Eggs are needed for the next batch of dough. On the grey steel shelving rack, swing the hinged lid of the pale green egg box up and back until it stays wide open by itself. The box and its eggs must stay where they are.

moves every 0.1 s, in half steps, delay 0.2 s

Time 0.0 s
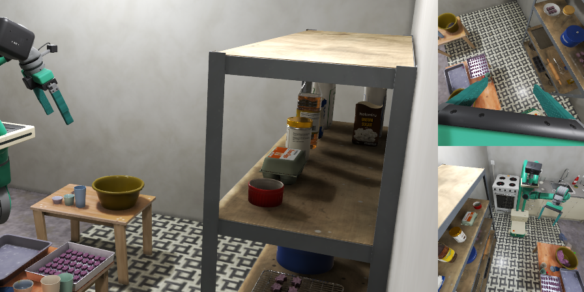C516 R378602667529590532567504426128e292593599

hold
R520500494501504497500
R549504487501512494500
R578506480502518492500
R597508472501520490500
R604508469500520488500
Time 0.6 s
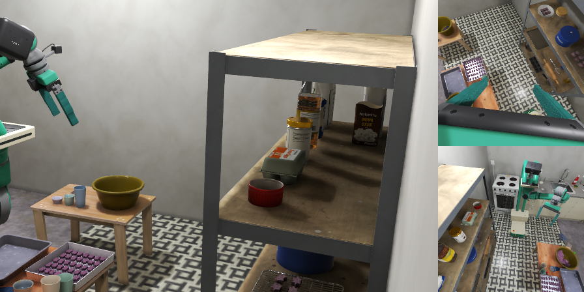C516 R388602664535589530561502421128e295594602

R607510470501520487500
R609508469502520489500
R608508467502520489500
R606508468500520488500e551522545
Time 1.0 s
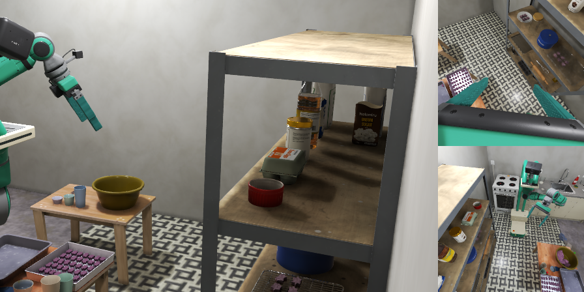C516 R412604657546585525549499413128e303597611

R606510468500520488500e557524546
R607510470502520489500
R606508468502520489500
R606508468501522487500
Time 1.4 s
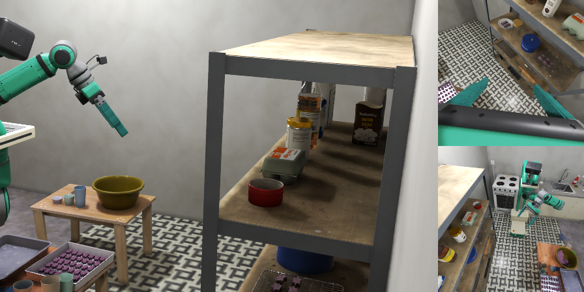C516 R436607650556581518535496406128e316601621

R606508468501522487460
R604510469501520487460
R605510467501520487460
R605510467502520489460
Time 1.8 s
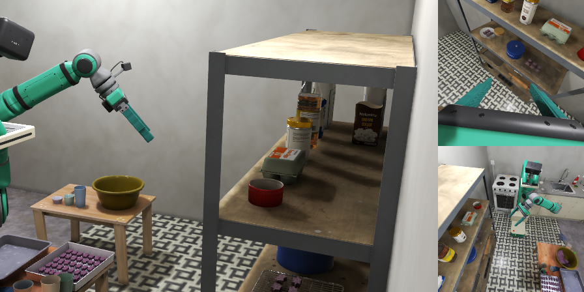C516 R459609643565576508519495402088e330604629

R605510467502520489460e581526528
R603508468501520487460
R603510468501520487473
R605510467502518489500
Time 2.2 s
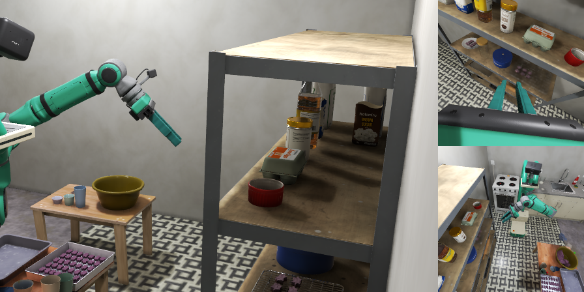C516 R483611636571570498503495400006e348609635

R605510467502518489500
R602512466501520487500
R601514467501520487500
R599512466501520487500
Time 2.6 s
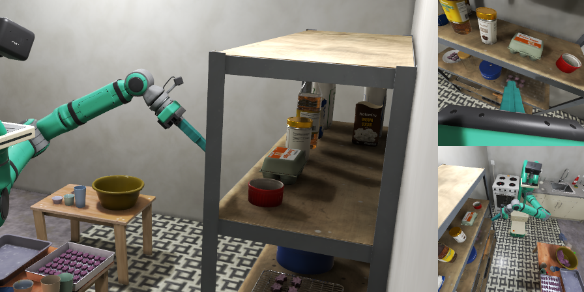C516 R506613628575564488487496401000e367614638

R595512466502520489500
R581512473501518490500
R562510478501516490500
R539508484500510493500
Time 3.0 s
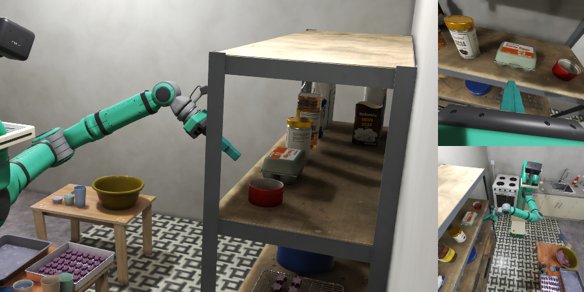C516 R526616621577559476472499404000e385619637

R521502491
R506498498501500497500
hold
R500500500
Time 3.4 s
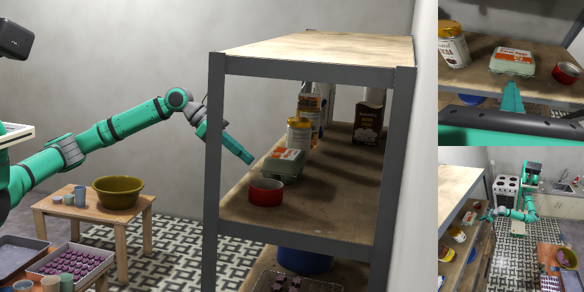C516 R532617619578556473467500406000e390622636

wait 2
R502500499
R511504498
R523508495e524506496
R529510493
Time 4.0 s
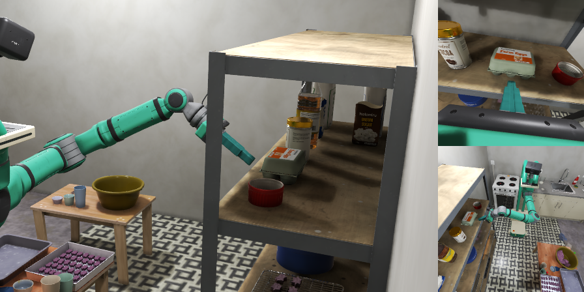C516 R533618618578556473467500406000e391622636

R526508492
R520506494
R516502495
R511498498
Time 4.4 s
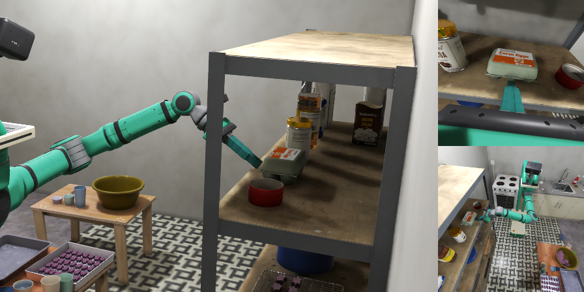C516 R539620617578556473467500406000e396623635

R506496498
R502492499
R503486498
R506480498
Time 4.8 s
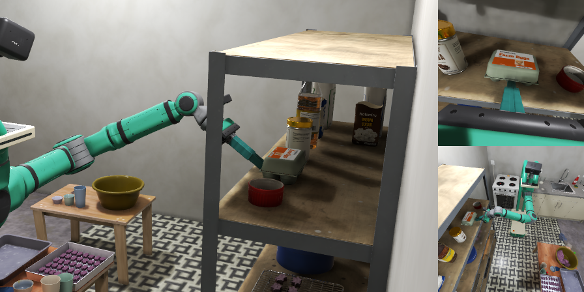C516 R540619616578556473467500406000e397622635

R509476496
R511470495499500498500
R512462497498500494500
R517452496496500491500
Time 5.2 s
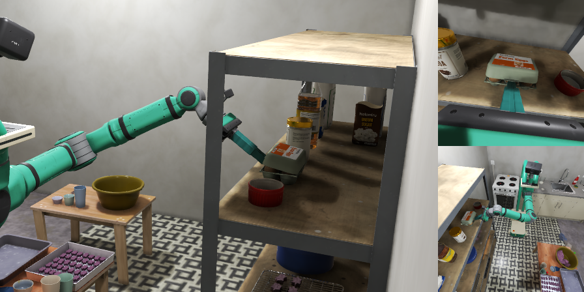C516 R542613615579555472467500406000e400618634

R520448494494500487500
R528446488495500484500
R537448487496500483500
R548452482495500482500
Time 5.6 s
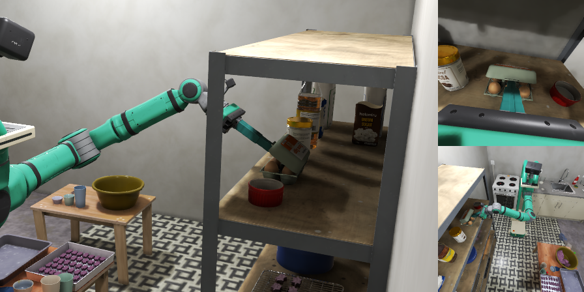C516 R547602614583547471467499406000e403617633

R554456484493498483500
R561466479493498483500
R567474478495500484500
R567488478
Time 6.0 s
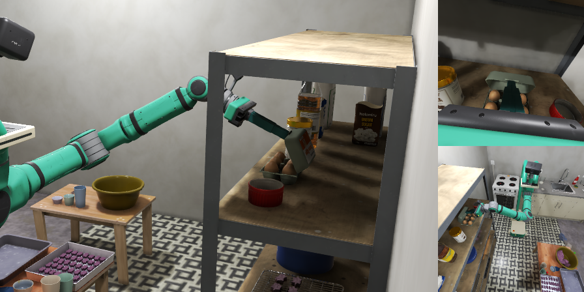C516 R558593610588535469467500406000e412617630

R562498478
R556506483
R545510485
R525506491
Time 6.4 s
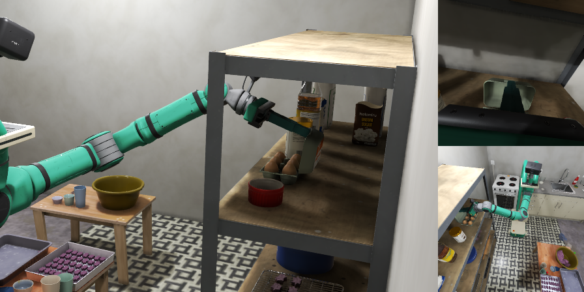C516 R572592605589532468467499406000e424616624

hold
hold
hold
R476500511501500497500
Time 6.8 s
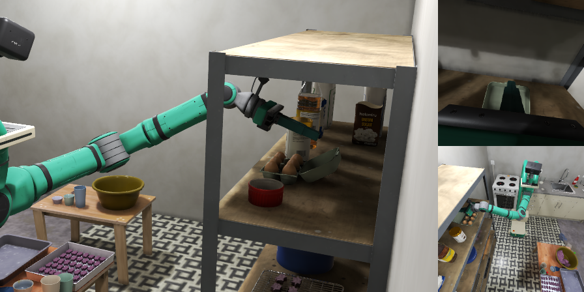C516 R575593604589532468467500406000e426616623

R448500522501498497540e454524525
R423502532500498500540
R409506529500502500540
R399508536501502502540
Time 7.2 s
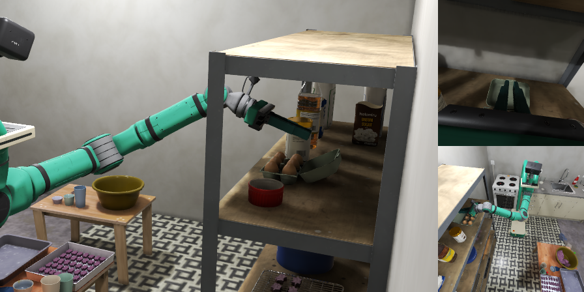C516 R565593608590531470468500405040e417619628

R401508534502502506540
R399510533503502512540
R399512533504502514536
R404510532505500516500
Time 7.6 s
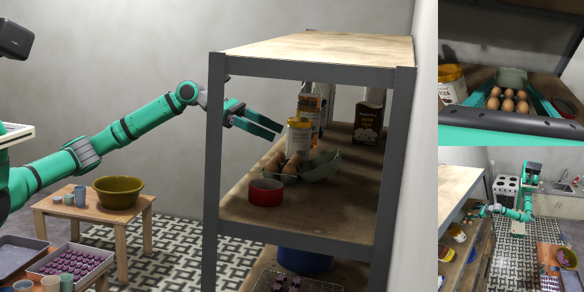C516 R543595615589535470468500405121e398622634

R411510532505500518500
R426508525504502517500
R443508519503502512500
R469504508503502508500
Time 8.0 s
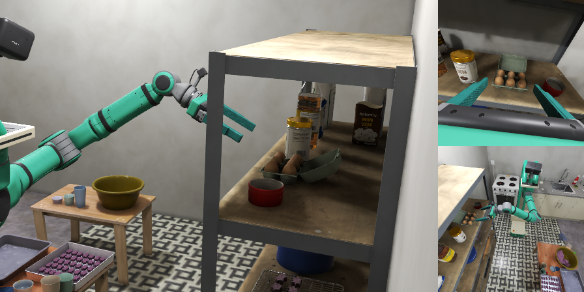C516 R524597622585545472468500405128e384619637

hold
hold
hold
R500500500
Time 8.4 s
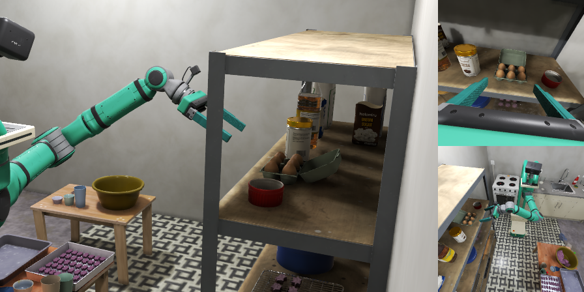C516 R520598623583548472467500405128e381618637

hold
hold
hold
hold
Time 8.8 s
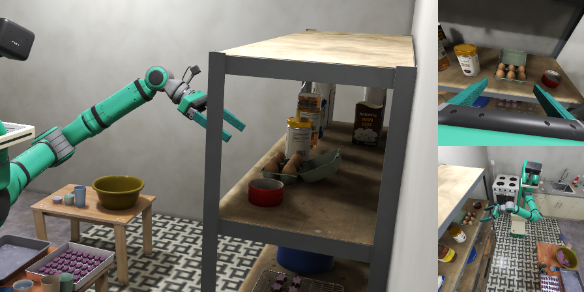C516 R520598623583549472467500406128e381618637

hold
hold
hold
hold
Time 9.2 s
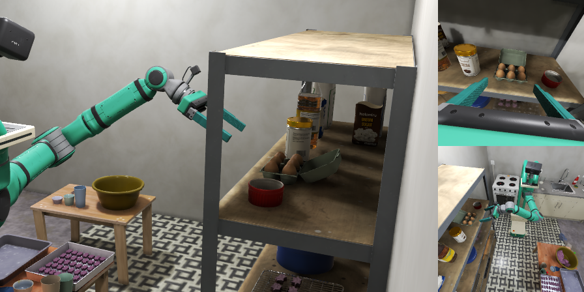C516 R520598623583549472467500406128e381618637

done
